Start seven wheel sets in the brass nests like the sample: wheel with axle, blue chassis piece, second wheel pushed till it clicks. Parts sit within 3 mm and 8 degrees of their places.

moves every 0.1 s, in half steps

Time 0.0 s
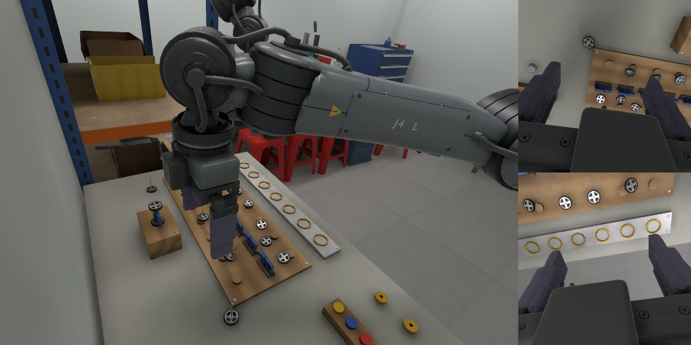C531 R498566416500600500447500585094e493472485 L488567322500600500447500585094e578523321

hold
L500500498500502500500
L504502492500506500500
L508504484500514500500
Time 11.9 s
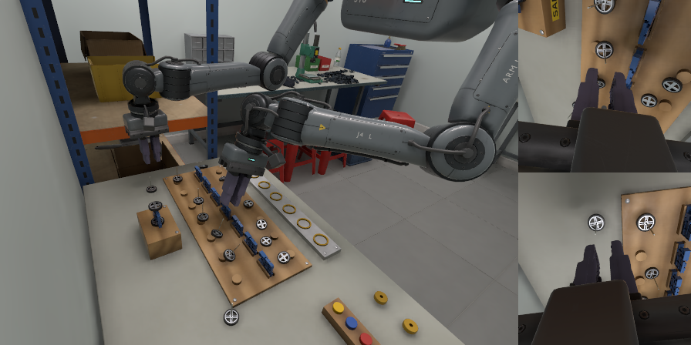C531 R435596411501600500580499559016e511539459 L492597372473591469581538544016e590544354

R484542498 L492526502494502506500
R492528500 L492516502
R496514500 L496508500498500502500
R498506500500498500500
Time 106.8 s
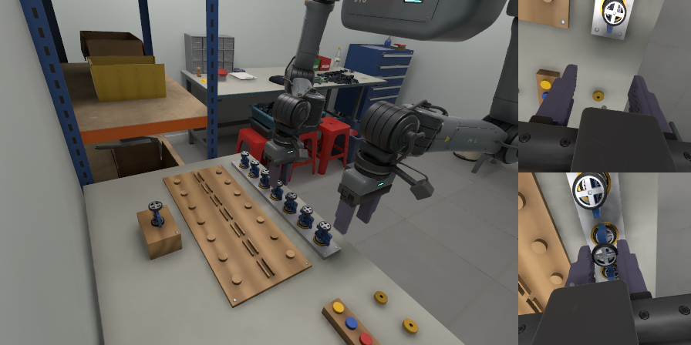C531 R525605408499600500585501552028e542551493 L558590354500600500585500553060e642547386

R502522506
hold
hold
hold
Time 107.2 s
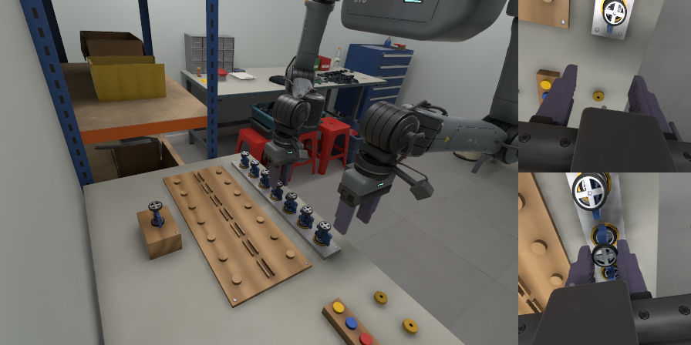C531 R525606408499600499585501552028e543551493 L558590354500600500585500553060e642547386

R502510502
R502502502502500500510
R500500502
hold
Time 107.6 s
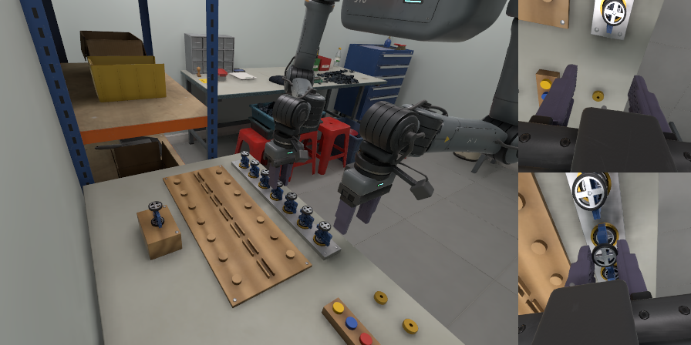C531 R525606408499600500585501552028e542551493 L558590354500600500585500553060e642548386

hold
hold
hold
R500498498500500500522
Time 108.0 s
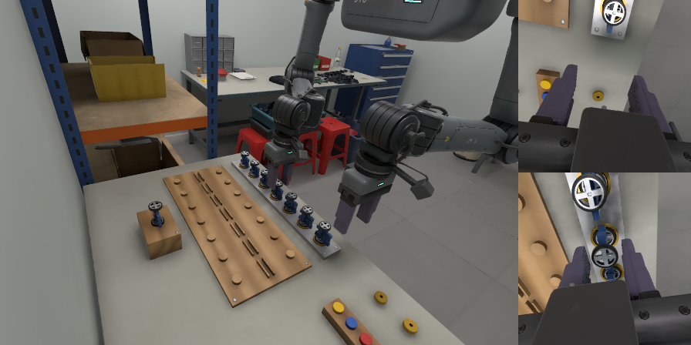C531 R525606408499600500585501552045e542551493 L558590354500600500585500553060e642547386

R500486498
R502470498
R502456496
R504448492
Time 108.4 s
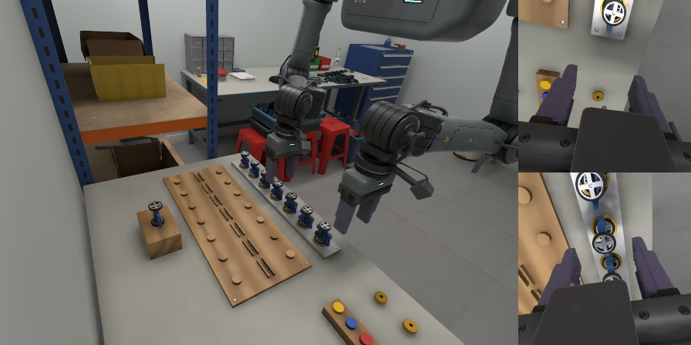C531 R525598408499600500585501552060e537551493 L558590355500600500585500553060e642547386

R510452484500500498500
R511460480
R511474482
R508486486
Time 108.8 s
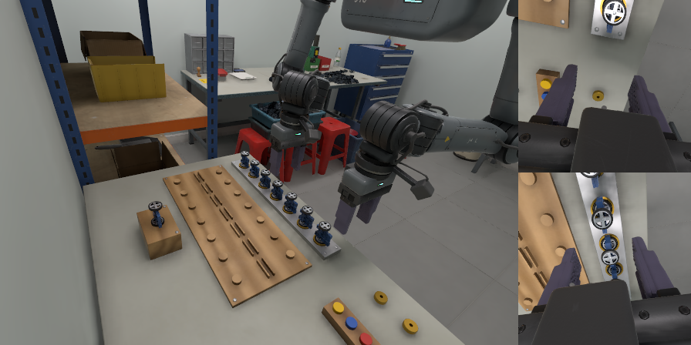C531 R527591404500600500585500552060e531550489 L558590354500600500585500553060e642547386

R506494494
hold
hold
hold
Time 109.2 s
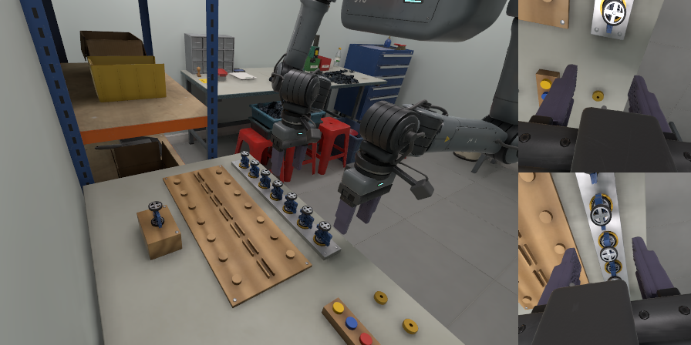C531 R528590403500600500585500552060e531550488 L558590354500600500585500553060e642547386

hold
hold
hold
hold
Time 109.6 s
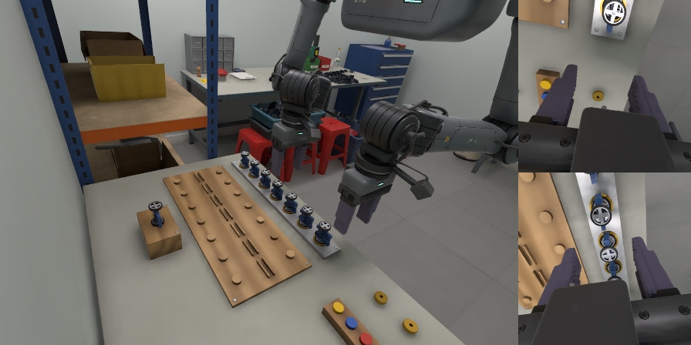C531 R528590403500600500585500552060e531550488 L558590354500600500585500553060e642547386

done
